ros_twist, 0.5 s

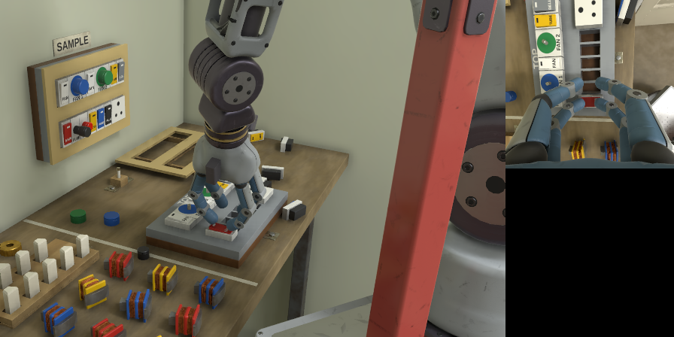R 672 114 844, 26 -17 -95, -76 -65 -9, 17, tips 18 -16 147, 18 16 146, -18 15 146, -18 -16 146. Base. Camera -35 469 1265, 80 -45 -40, -47 -88 5

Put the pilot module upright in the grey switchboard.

twist: {linear: {x: 0.036, y: -0.053, z: 0.073}, angular: {x: -0.06, y: -0.09, z: -0.80}}
gripper: {position: 0.034}
thumb: {thumb_x: 0.000, thumb_y: -0.019, thumb_z: 0.001}
index: {index_x: 0.000, index_y: 0.019, index_z: 0.001}
middle: {middle_x: 0.000, middle_y: 0.016, middle_z: -0.006}
ring: {ring_x: 0.000, ring_y: -0.020, ring_z: -0.004}
cmd_vel: {linear: {x: 0.000, y: 0.000}, angular: {z: 0.000}}
